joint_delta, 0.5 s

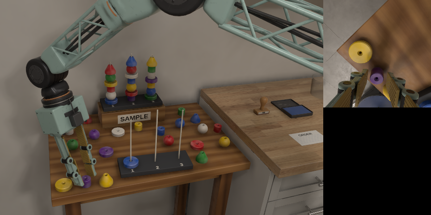R joints -48 69 62 2 68 6, 628 680 44, -24 -20 -95, 65 -76 0, 44. Torso joints 253. Base. Camera -197 729 720, 83 -30 -47, -31 -95 5

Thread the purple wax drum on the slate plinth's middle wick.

R500509497500495500481 B500500500
